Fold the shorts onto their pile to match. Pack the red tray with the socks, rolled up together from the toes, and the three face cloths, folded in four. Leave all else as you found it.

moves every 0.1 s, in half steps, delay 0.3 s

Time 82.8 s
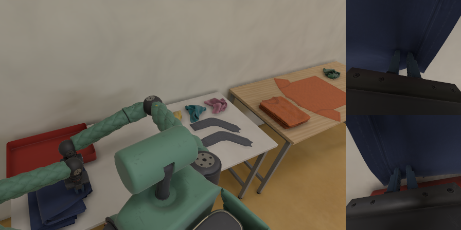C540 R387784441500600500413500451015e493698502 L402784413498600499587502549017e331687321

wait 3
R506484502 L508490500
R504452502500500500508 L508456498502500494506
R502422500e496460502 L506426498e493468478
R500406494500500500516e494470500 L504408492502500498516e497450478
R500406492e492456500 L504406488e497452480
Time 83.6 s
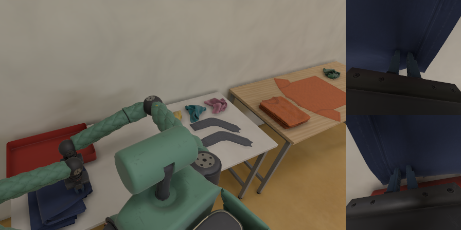C540 R387784442500600500413500451015e494697502 L402784413498600499587502549016e331686321

R500410494500500500510 L502408488500500500510e498456482
R498412498 L502412492500500500500e500458486
R498418498500500500509 L502416496500500500509
R498414500 L500418496
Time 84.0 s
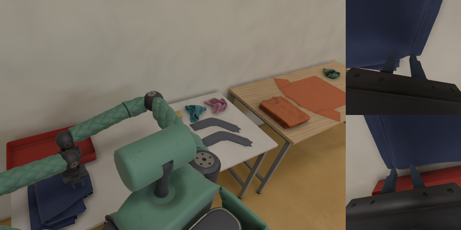C540 R387767441500600499413500451032e494689504 L403767412500600500587500549032e330677316

R500410500500500500509 L502412494500500500509
R500410498e492460496 L504410490e504460484
R500418496e490462494 L504418492e504462488
R500446496 L502446496
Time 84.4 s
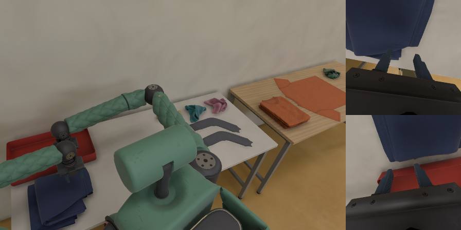C540 R386749441500600500413500451051e495679504 L402750411500600501587500549051e330668311

R502480500
hold
L502500502
hold
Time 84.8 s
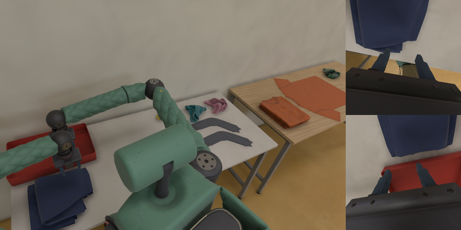C540 R385733440500600500413500451060e495670503 L402734409500600501587500549060e330660308

hold
hold
R506498498
R504498498 L504498500
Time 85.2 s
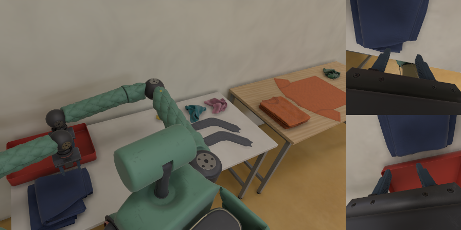C540 R385734441500600500413500451060e495670503 L402734409500600500587500549060e330660308

hold
hold
hold
R482526484500500500494 L483526480500500500494
